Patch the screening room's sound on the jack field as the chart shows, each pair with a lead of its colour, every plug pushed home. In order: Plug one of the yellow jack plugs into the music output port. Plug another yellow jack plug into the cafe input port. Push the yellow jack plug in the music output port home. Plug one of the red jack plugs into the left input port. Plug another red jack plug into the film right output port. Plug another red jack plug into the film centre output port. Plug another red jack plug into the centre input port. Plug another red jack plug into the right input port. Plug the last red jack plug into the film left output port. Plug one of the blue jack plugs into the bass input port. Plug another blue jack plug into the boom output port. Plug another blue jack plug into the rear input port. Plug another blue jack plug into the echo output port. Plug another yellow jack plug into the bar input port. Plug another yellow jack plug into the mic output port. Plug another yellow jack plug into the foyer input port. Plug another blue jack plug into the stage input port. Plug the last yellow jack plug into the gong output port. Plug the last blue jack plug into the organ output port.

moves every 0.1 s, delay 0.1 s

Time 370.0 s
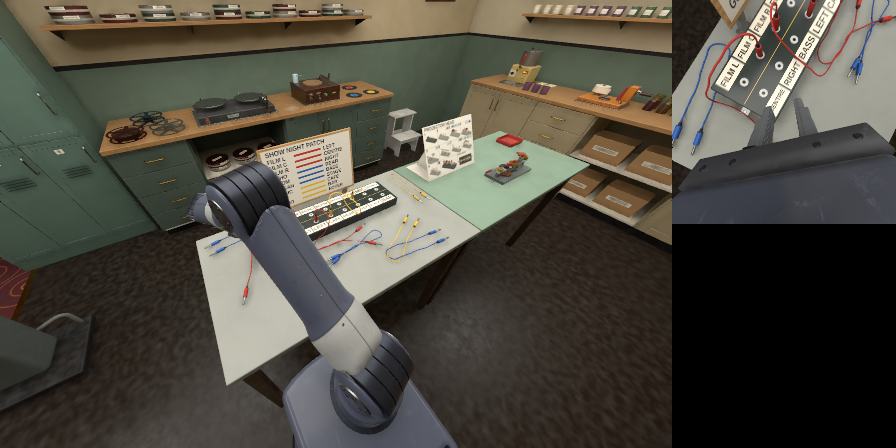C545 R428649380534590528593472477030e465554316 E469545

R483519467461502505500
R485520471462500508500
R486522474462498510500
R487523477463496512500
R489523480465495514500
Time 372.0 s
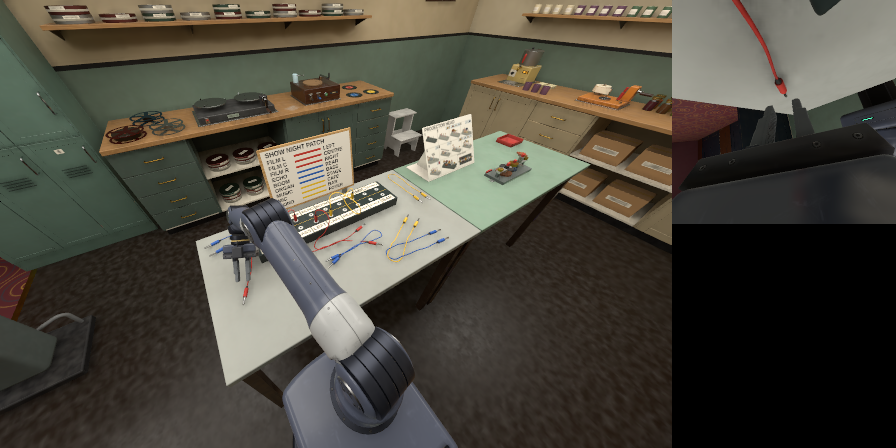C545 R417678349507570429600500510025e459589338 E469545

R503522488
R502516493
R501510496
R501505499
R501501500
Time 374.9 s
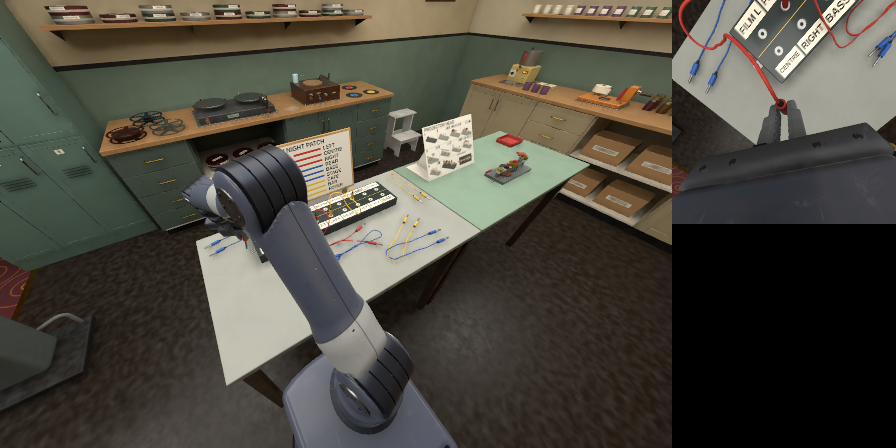C545 R424636378506592538600492502012e477540307 E469545

R510504550528489507500
R507520539519488506500
R504535525510491504500
R503542512504495502500
R502545505
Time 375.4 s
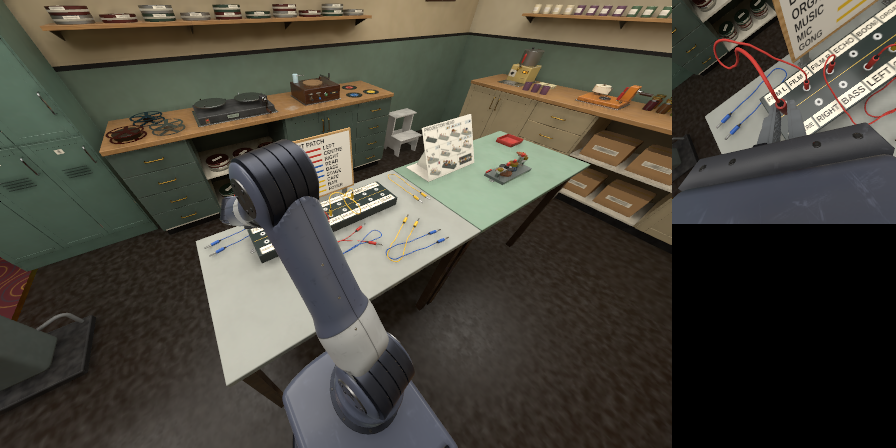C545 R427644398488572568598499518012e476545315 E469545

R502543501500499500500
R502535500
R502524499
R501512499
R501504499
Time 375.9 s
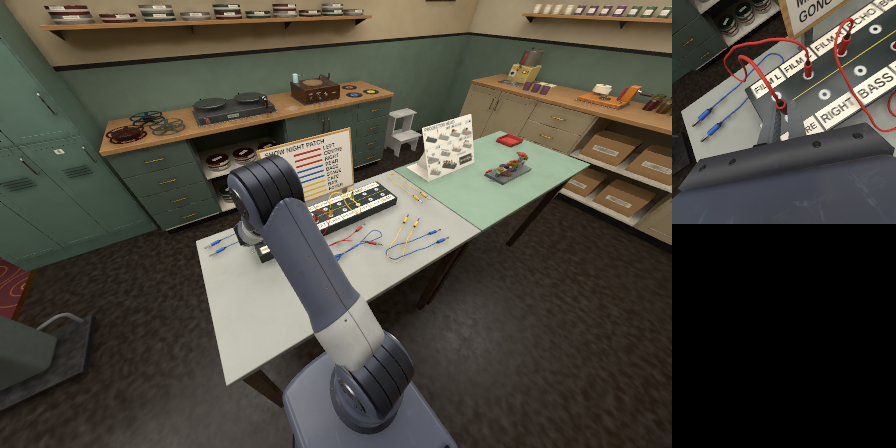C545 R428663398487572568598499520012e471553321 E469545

hold
hold
R501499500
hold
hold
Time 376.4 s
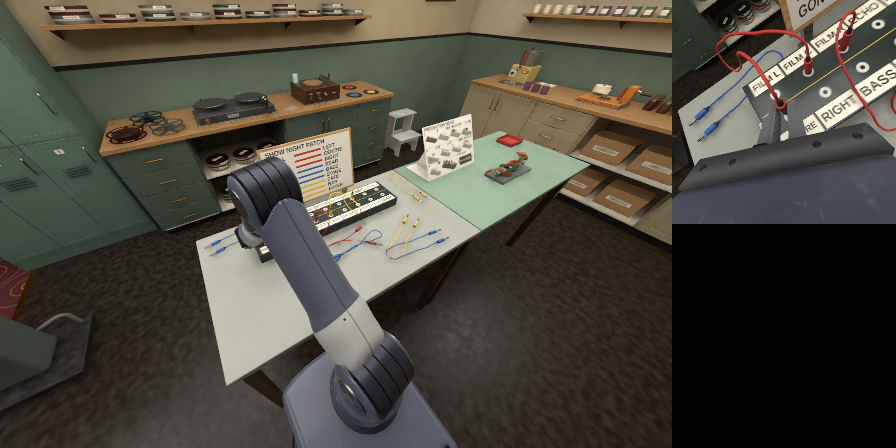C545 R427664399487572568598499520012e470553321 E469545

hold
hold
hold
R501501499
R501504499501500501500
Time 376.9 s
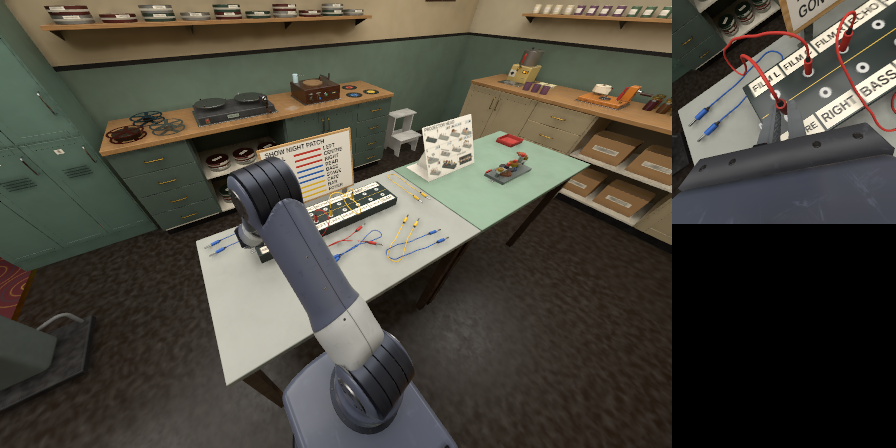C545 R427664399487572568598499520012e470553321 E469545

R501505500
R501505500
R501504500
R501506499
R501508499
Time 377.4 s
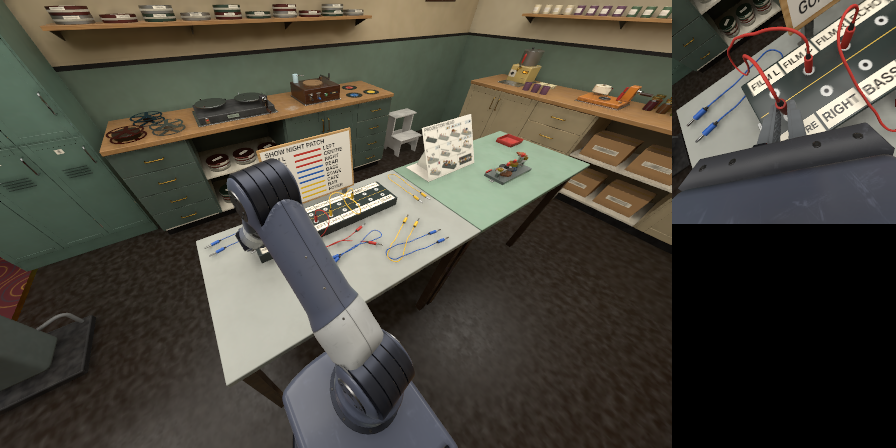C545 R427666399486571569598500520012e469555323 E469545

R501511500
R501506501
R501506501
R501507501
R501507500
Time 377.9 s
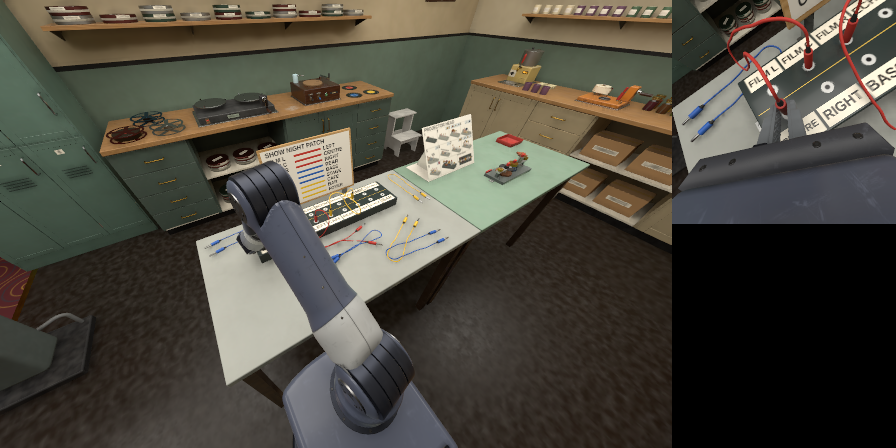C545 R427669399486571569598500519013e468557324 E469545

R501509500
R501510500
R501512501
R501514501
R501515501
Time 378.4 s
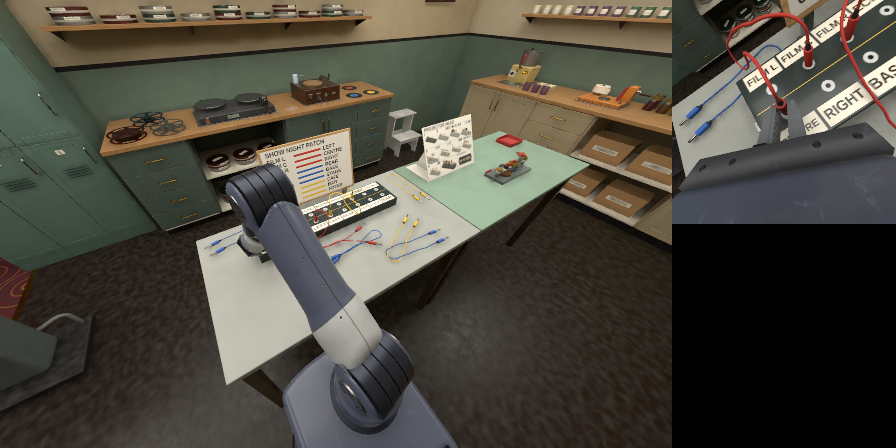C545 R427670399486570570598500519013e467558325 E469545

R501516501
R501513501
R501513501
hold
R501509501
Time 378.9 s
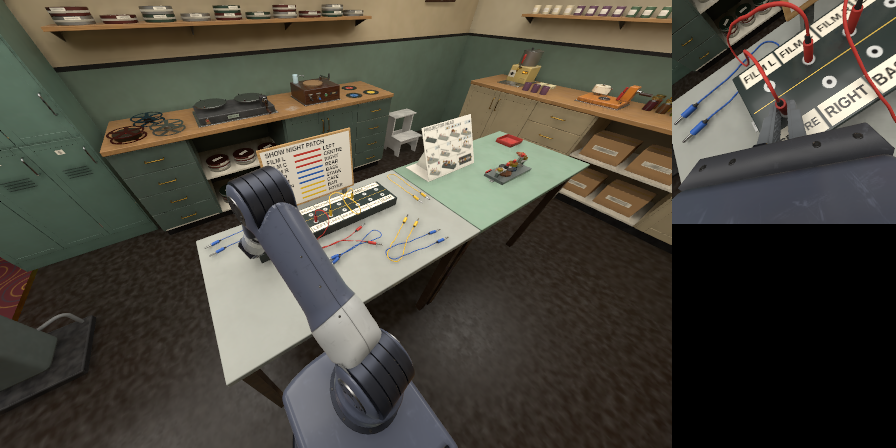C545 R427673399486570570598500519012e466560326 E469545

R501506501
R501504501
R501501501
R501499501
hold
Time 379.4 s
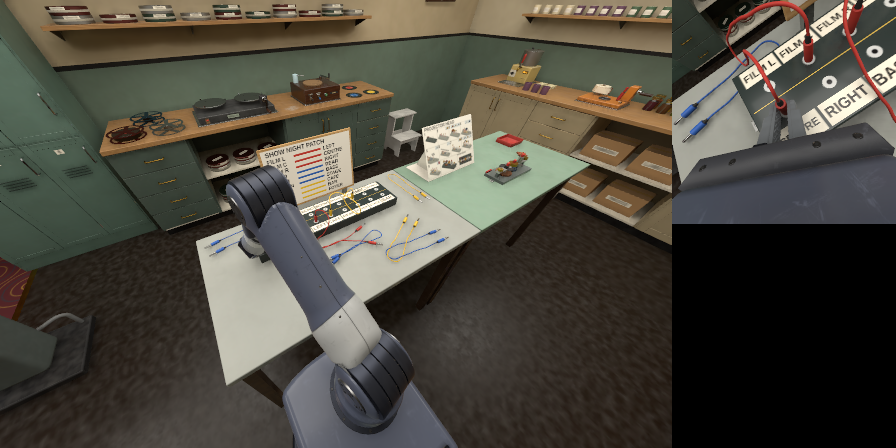C545 R427673398486571569598500520012e467559325 E469545

hold
R501499501500500500513
hold
hold
hold
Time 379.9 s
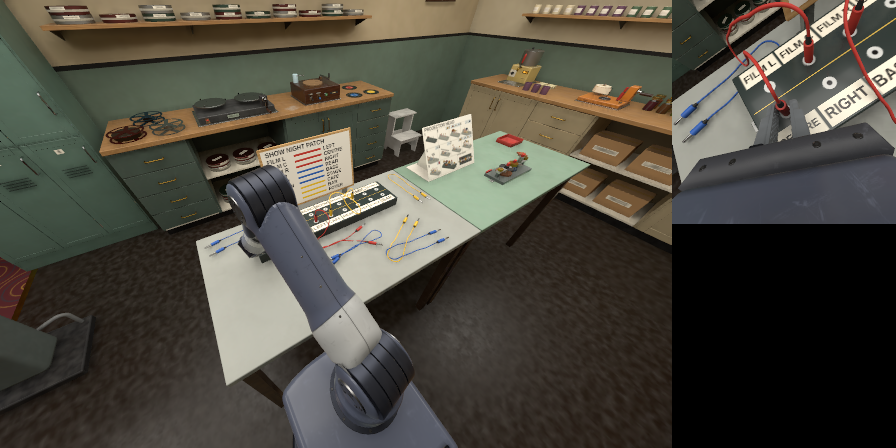C545 R427673399486571569598500520023e467559325 E469545

R501498499
R502494496
R502490493
R503479486
R505469479
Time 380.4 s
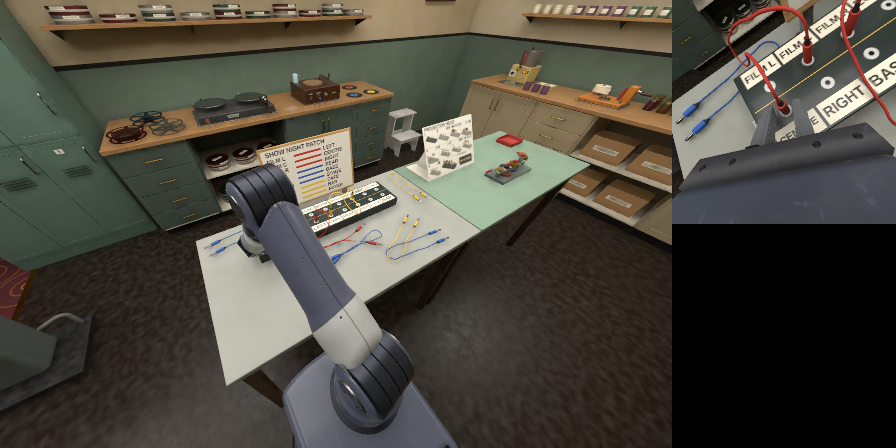C545 R428671397486571569598500520025e468557324 E469545

R507460475501499499500
R510455476502497497505
R515453484504493491500
R521452495507488485500
R529455506510485479500
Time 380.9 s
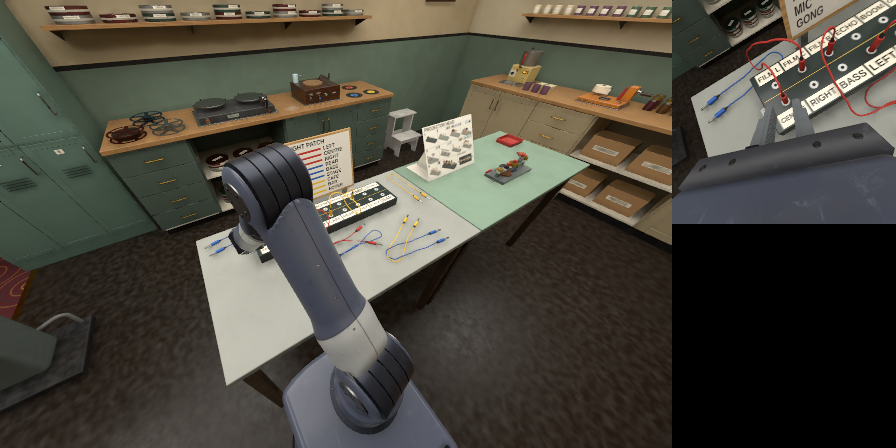C545 R432649386487569571596493525025e478541309 E469545

R536458512511484474500
R542464517510484470500
R546472519508486469500
R551479520505488467500
R553486520503489466500
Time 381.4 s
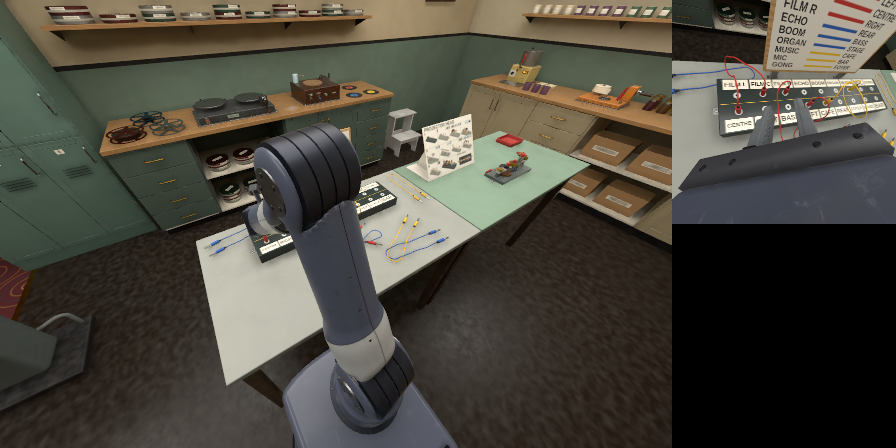C545 R454627394498560580565440547030e494531301 E469545

R555495521500489465500
R555502520498491466500
R554509519495491466500
R552516518492491466500
R550523518489491466500
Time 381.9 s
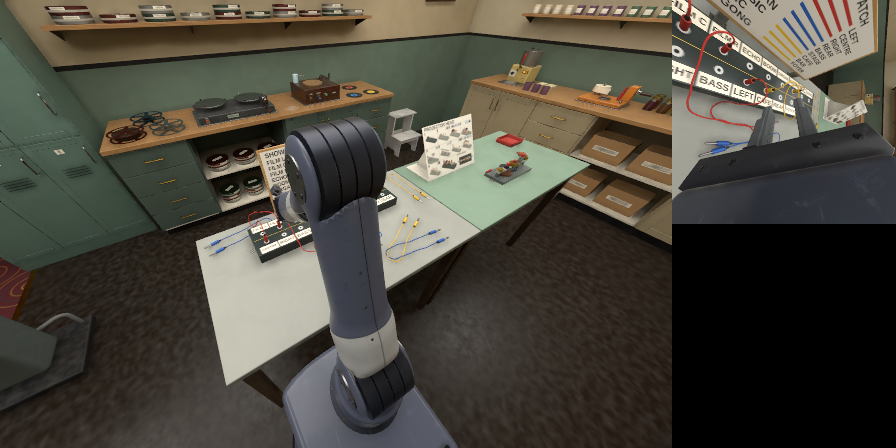C545 R481627404518558580513418556030e499532305 E469545

R547528516487490467500
R542534514485489469500
R538539512483488470500
R534544510481487471500
R529546508481487473500
